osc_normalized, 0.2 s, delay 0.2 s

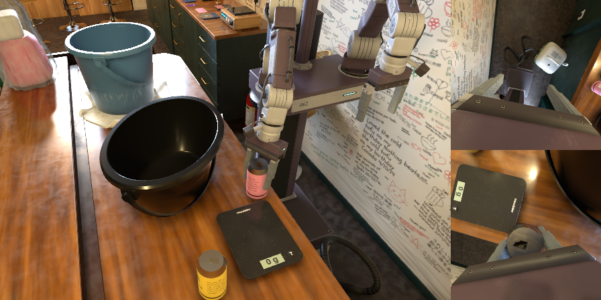R 401 -423 1037, 12 -23 -97, -88 -47 0, 63. L 407 -33 1186, 0 0 -100, 0 -100 0, 110. Camera 1029 -774 1734, -72 29 -63, 37 93 0

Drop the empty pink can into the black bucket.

[0.140, -0.067, 0.158, 0.000, 0.000, 0.000, -0.03, -0.003, 0.003, 0.001, 0.000, 0.000, 0.000, -1.00]
